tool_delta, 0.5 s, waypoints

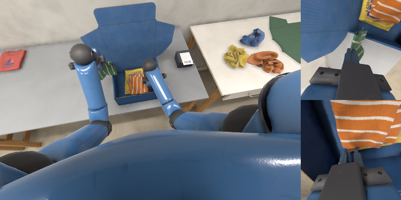R -4 742 423, 0 100 0, -20 0 98, 20. L -267 520 443, -11 84 54, 16 55 -82, 3. Base. Camera 1594, 0 92 40, 100 0 0

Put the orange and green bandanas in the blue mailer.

R493521457496500500506 L500500500500500500501 B500500500
